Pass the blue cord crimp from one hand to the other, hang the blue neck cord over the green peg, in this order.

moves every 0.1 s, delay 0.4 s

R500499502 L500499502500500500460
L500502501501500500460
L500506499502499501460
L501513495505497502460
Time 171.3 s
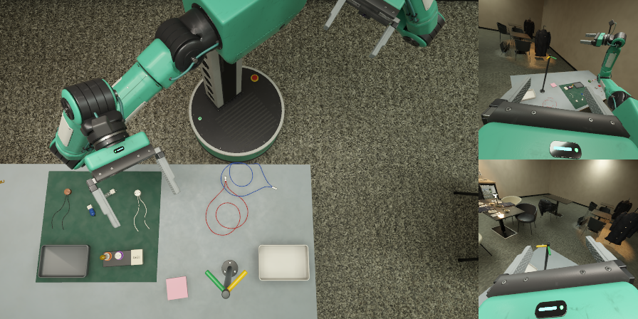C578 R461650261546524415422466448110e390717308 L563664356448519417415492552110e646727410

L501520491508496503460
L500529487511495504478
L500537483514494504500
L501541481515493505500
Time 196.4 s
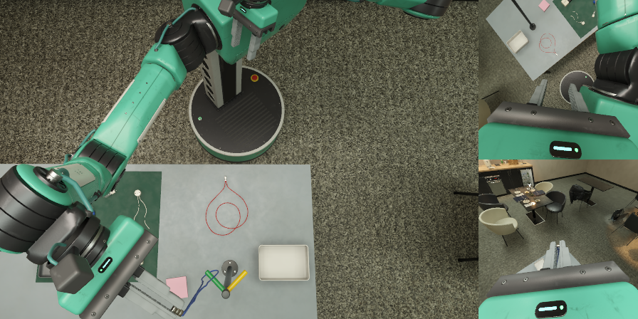C578 R484614225566549443446478419007e426673285 L505677356487593466433518572045e602647378

R502550499508505509500
R501552500510506510500
R501554501511507511500
R501554502510507511500
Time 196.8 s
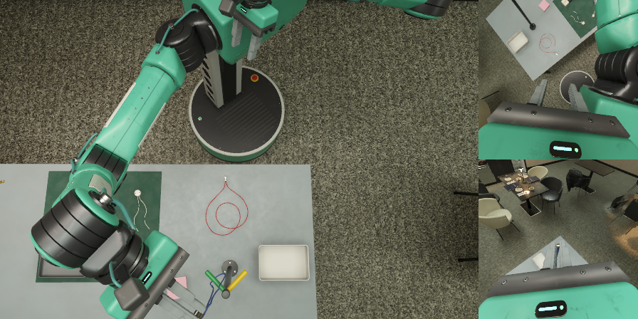C578 R489633221558559444443479420007e423681285 L505677356487593466433517572045e602647378

R501554502510507511500
R500553502510506510500
R500552502510506510500
R500548502509505509500
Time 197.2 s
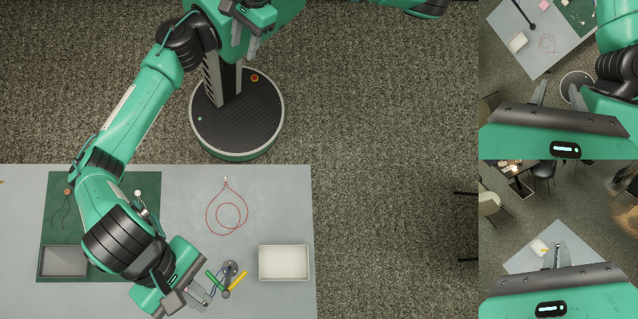C578 R489655220543574448439481423007e420687285 L505677356487593466433518572045e602647378

R501544502507505508500
R500538502506504507500
R500534503505504506500
R500529503505503504500
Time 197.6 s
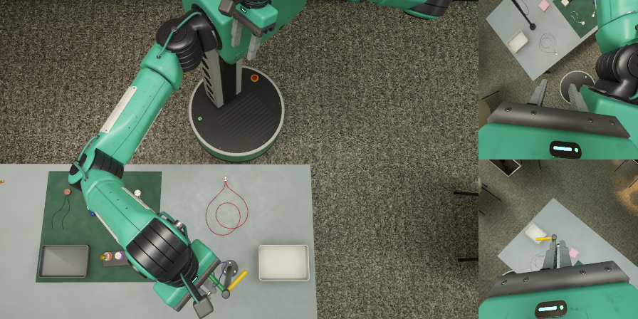C578 R489678220527586456435483426007e418692286 L505677356487593466433518572045e602647378

R501524502503502503500
R501519502502501503500
R500515502502501502500
R500509502
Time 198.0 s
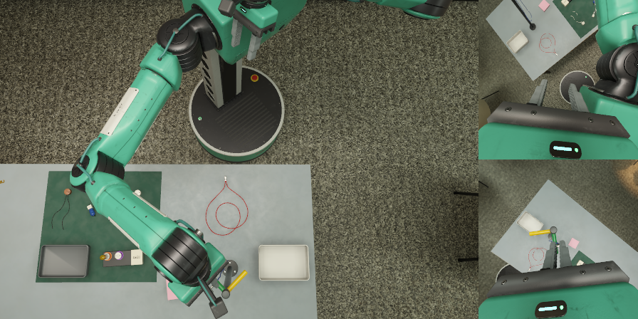C578 R489693220518591462432483428007e417696286 L505677356487593466433517572045e602647378

R500505502
hold
hold
hold
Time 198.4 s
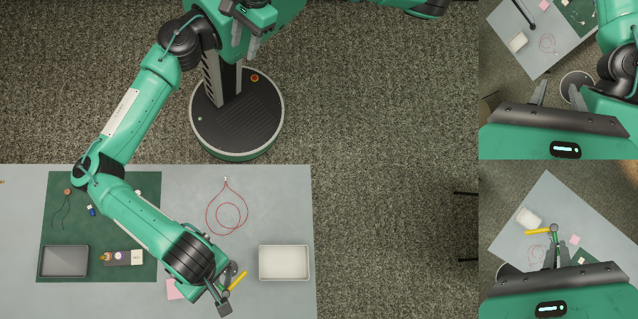C578 R489700220515592464432483429007e416698286 L505677356487593466433517572045e602647378

hold
hold
hold
hold
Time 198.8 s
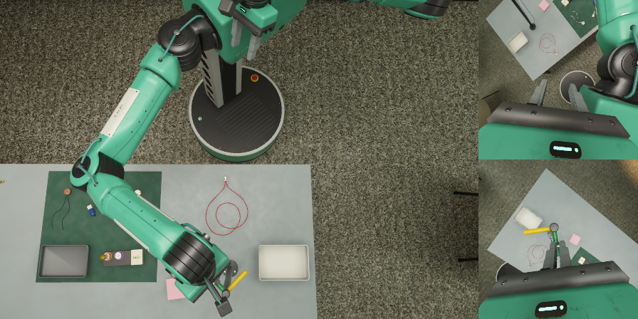C578 R489701220515592464432483429007e416698286 L505677356487593466433518572045e602647378

hold
hold
hold
hold
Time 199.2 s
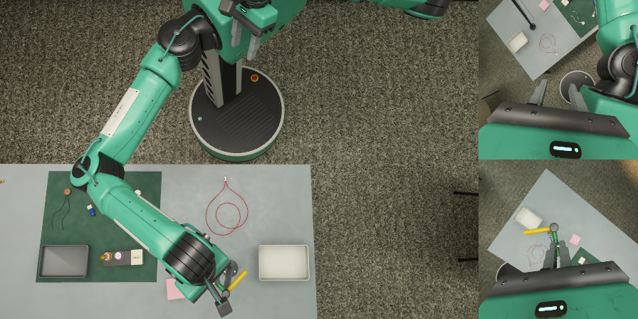C578 R489701220515592464432483429007e416698286 L505677356487593466433518572045e602647378

hold
R500499502500500500513
hold
hold
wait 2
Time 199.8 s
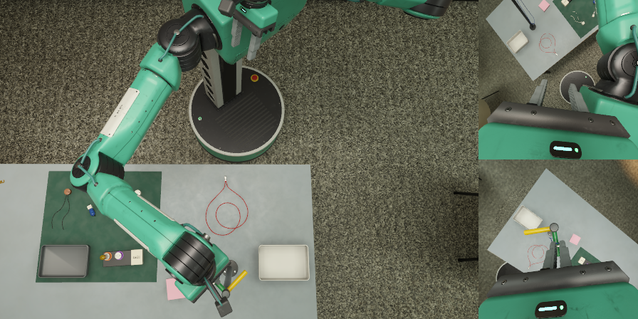C578 R489701220515592464432483429015e416698286 L505677356487593466433518572045e602647378

hold
R500495503
R499490505
R497483511
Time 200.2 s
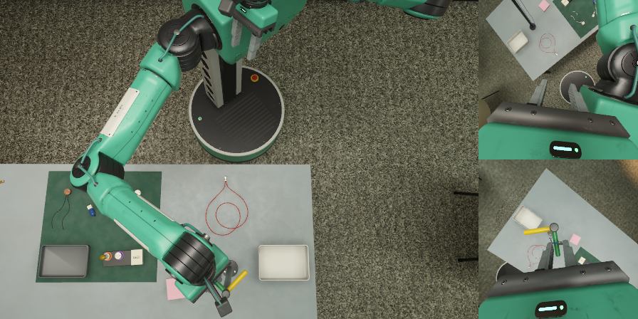C578 R489701220515592464432484429020e416698286 L505677356487593466433518572045e602647378

R495474519
R493468528e497489502
R491467537e492488505
R491470542499500501500e488485508
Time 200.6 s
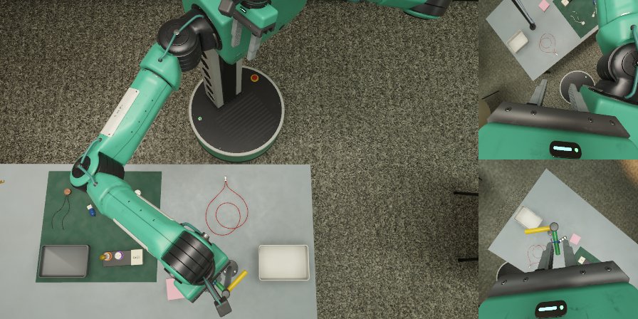C578 R489698222515592465432484429020e416697286 L505677356487593466433517572045e602647378

R492476542
R493483535
R496490524501500500500e494496504
R498495513e496496503
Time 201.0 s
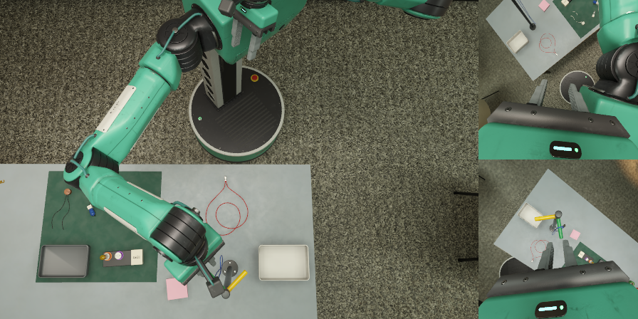C578 R485685235515592464432483429020e412692289 L505677356487593466433517572045e602647378

R499497506
hold
hold
hold
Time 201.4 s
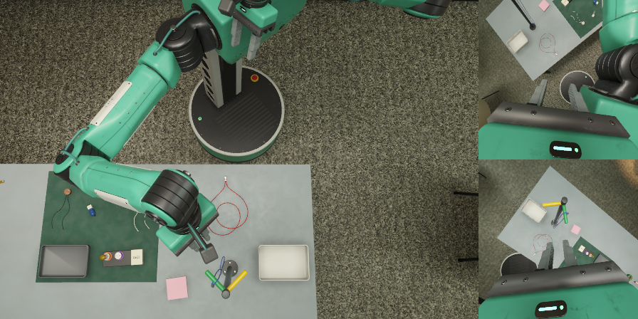C578 R483680245514592464432483429020e409690291 L505677356487593466433518572045e602647378

hold
hold
hold
hold
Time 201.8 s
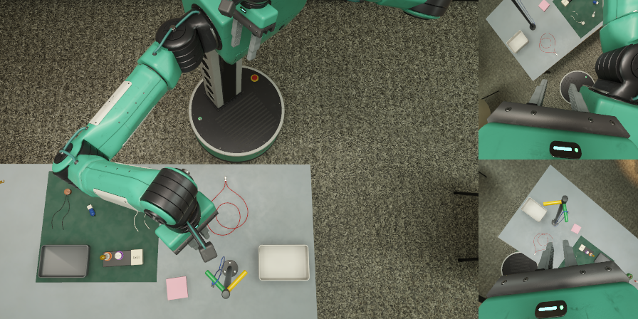C578 R483680246514592464432483429020e409690291 L505677356487593466433517572045e602647378

hold
hold
hold
hold
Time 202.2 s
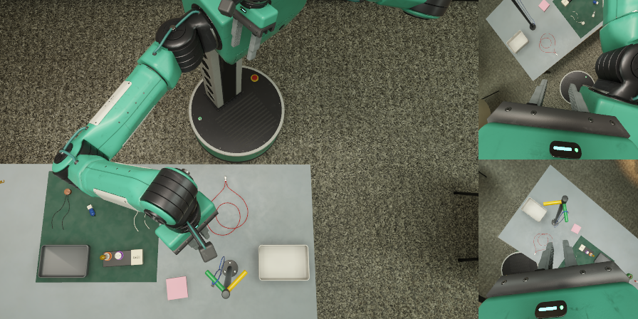C578 R483680246514592464432483429020e409690291 L505677356487593466433518572045e602647378

hold
hold
hold
hold
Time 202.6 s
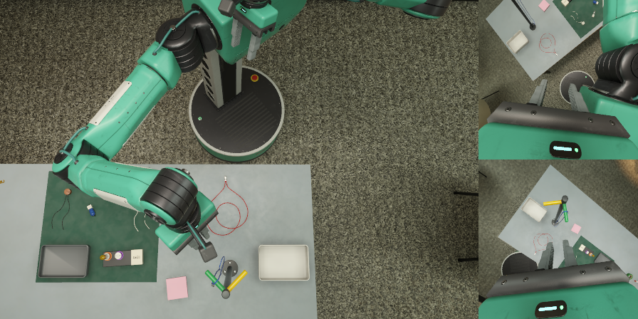C578 R483680246514592464432483429020e409690291 L505677356487593466433518572045e602647378

hold
hold
hold
hold
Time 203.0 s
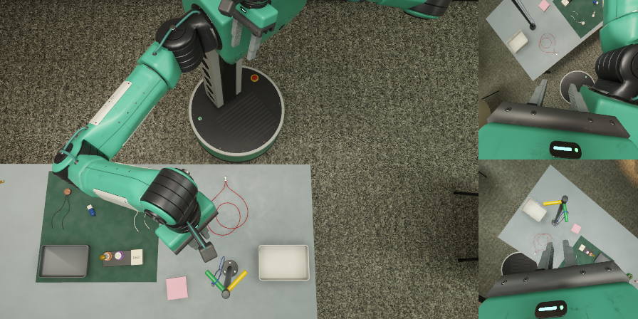C578 R483680246514592464432483429020e409690291 L505677356487593466433518572045e602647378

hold
hold
hold
hold
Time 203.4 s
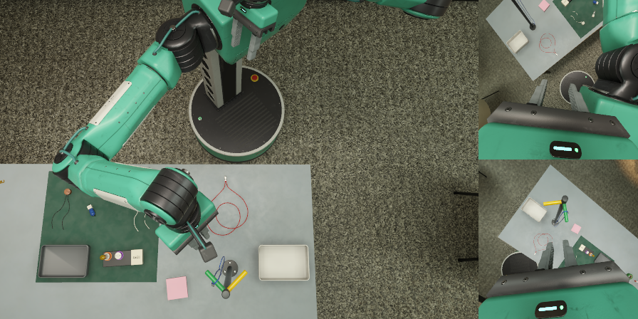C578 R483680246514592464432483429020e409690291 L505677356487593466433518572045e602647378

done
